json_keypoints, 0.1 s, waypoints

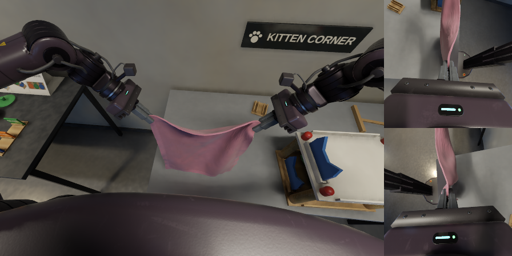R 398 -170 467, -10 57 -81, 99 0 -12, 3. L 398 169 467, -10 -60 -80, -99 0 12, 3. Base. Camera 123 6 879, 52 5 -85, 10 -100 0
{"right": {"points": [409.4, -238.3, 565.0, 386.1, -169.7, 468.7, 409.1, -169.8, 465.9]}, "left": {"points": [409.6, 240.9, 562.3, 386.3, 169.1, 468.3, 409.0, 169.1, 465.4]}, "base": [0.0, 0.0, 0.000]}

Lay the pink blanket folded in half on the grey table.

{"right": {"points": [472.8, -232.9, 531.9, 458.3, -179.5, 424.9, 478.5, -179.7, 424.0]}, "left": {"points": [471.2, 238.5, 526.7, 456.9, 175.2, 425.2, 476.9, 175.2, 424.4]}, "base": [0.7, -0.6, 0.000]}
